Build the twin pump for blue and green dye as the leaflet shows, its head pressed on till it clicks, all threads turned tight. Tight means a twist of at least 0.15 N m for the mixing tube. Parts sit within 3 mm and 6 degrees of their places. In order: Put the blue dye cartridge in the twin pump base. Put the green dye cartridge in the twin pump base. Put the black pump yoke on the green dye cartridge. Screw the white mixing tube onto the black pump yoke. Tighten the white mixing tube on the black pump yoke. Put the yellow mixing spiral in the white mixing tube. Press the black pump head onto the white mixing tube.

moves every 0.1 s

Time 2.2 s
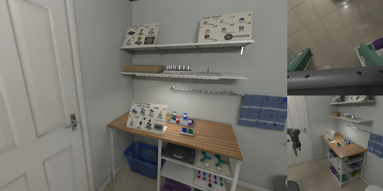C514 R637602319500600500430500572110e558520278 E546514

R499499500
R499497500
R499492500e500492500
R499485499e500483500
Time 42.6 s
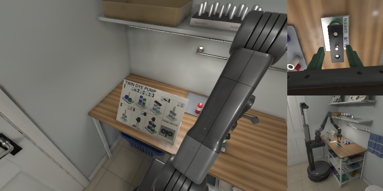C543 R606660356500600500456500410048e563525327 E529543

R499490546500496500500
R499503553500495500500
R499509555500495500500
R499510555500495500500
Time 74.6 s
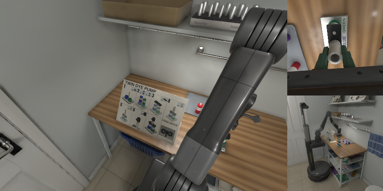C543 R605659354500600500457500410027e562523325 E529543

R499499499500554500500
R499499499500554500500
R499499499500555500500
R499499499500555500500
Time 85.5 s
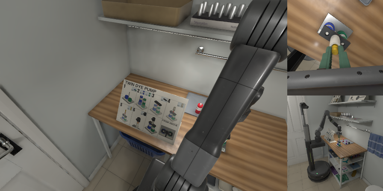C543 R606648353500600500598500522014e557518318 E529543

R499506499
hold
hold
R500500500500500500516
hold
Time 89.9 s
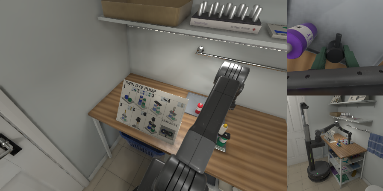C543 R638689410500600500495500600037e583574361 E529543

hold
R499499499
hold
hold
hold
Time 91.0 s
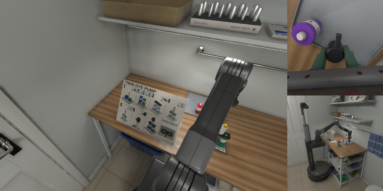C543 R638678409500600500482500598036e581566357 E529543

R485449475500475500500
R479456466499474500500
R476464459499474500500
R474468456499474501500
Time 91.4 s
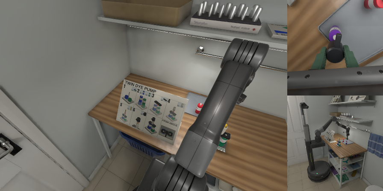C543 R630659396501600500447500585036e574545346 E529543

R473469455500475501500
R473469456500475500500
R472472454499475500500
R471476453499474500500
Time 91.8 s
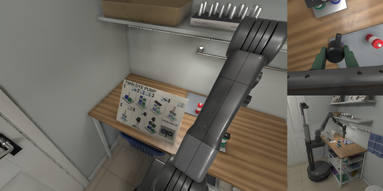C543 R619646377500600501419500559036e564528331 E529543

R471482452499475500500
R472488453499476500500
R476494461500481501500
R483497472500486501500
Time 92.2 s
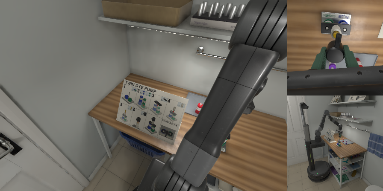C543 R608640358500600501404500527036e555517317 E529543

R491499485499493500500
R497499495
hold
hold
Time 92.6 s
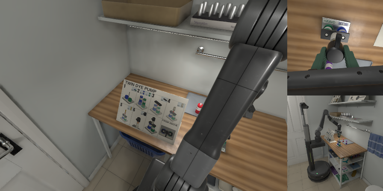C543 R606640354500600500402500521036e553516315 E529543

R499504499
R500508499
R500509499
R500509499
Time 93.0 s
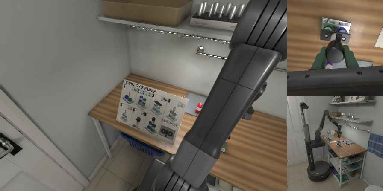C543 R606643354500600500402500521036e555517316 E529543

R499509499
R499509499
R499509500
R499509499
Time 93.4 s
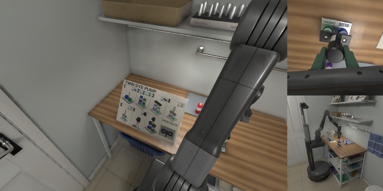C543 R606647354500600500402500521036e557518319 E529543

R499508499
R499507499
R499506500
R500506499
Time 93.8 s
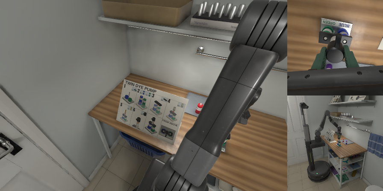C543 R606650354501600500402501521036e558519320 E529543

R500507499
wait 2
R500504500
R500502500
R500500499
R500498499
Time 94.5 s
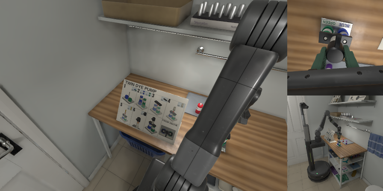C543 R606650354501600500402501521036e558519320 E529543

R500497499
hold
hold
R499499499500500500500
hold
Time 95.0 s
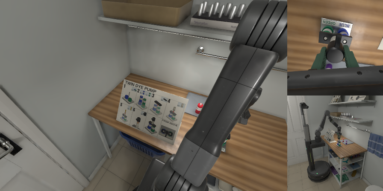C543 R606650354501600500402501521036e558519320 E529543

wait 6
R499499499500500500522
hold
hold
hold
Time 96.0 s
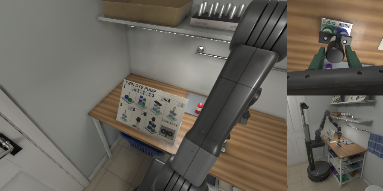C543 R606650354501600500402501521044e557519320 E529543

hold
hold
R499497500
R499486500500500501500
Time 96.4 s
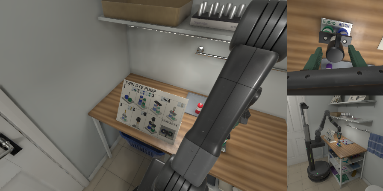C543 R606649354501600500402501521058e557519320 E529543

R499475499
R497467497
R493465494
R486469487
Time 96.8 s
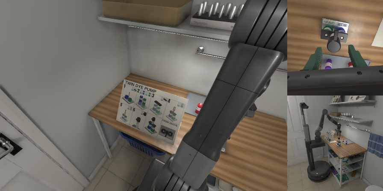C543 R604635352500600500402500521058e551514312 E529543

R481475482
R481482482
R484488486
R491495493
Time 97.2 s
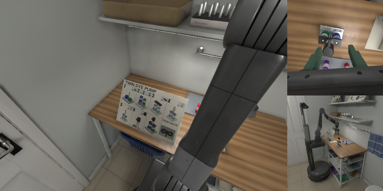C543 R597628346500600500402500521058e543509302 E529543

R497499497
hold
hold
hold
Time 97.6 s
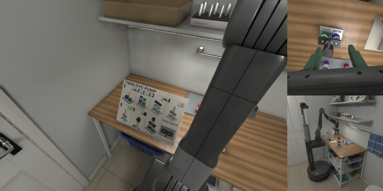C543 R597628345500600500402500521058e542509301 E529543

hold
hold
hold
hold
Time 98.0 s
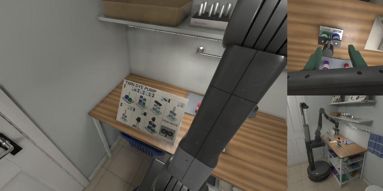C543 R597628345500600500402500521058e542509301 E529543

hold
hold
hold
hold
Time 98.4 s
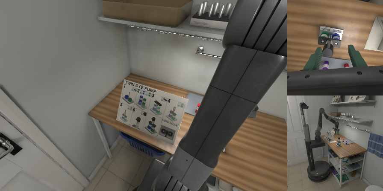C543 R597628345500600500402500521058e542509301 E529543

done
